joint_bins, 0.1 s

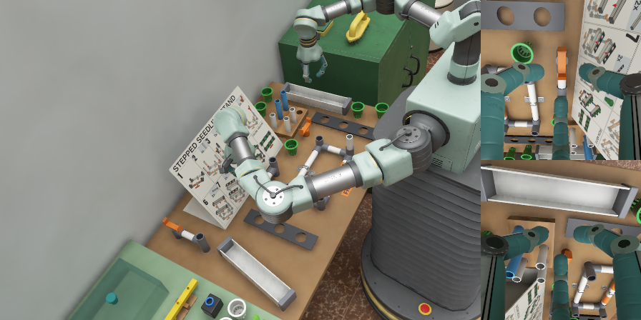R joints 98 19 -103 70 -109 99 34, 598 -110 170, -1 1 -100, -97 25 1, 33, tips 0 -25 147, 21 12 147, -22 12 146. L joints 81 60 -68 94 -141 131 25, 494 402 199, 0 0 -100, 77 64 0, 44, tips 0 31 147, 26 -15 147, -26 -15 147. Torso joints 332. Base. Camera -261 958 1329, 53 -39 -75, -74 -64 -20

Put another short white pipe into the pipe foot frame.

127 126 127 117 130 129 116 60 128 128 128 128 128 128 128 128 128 128 128 128 128 128 128 128 83 128 128 128 128 128 128 128 128 128 128 128 128 128
